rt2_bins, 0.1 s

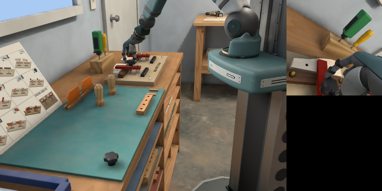R 364 -504 892, 0 0 -100, 48 -88 0, 9, tips -2 30 125, 32 63 126, 7 44 69. Base. Camera 671 857 1284, -24 -89 -39, -96 27 -3

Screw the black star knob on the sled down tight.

0 128 128 128 128 128 128 255 129 128 128 127 128 128 128 128 129 128 128 128
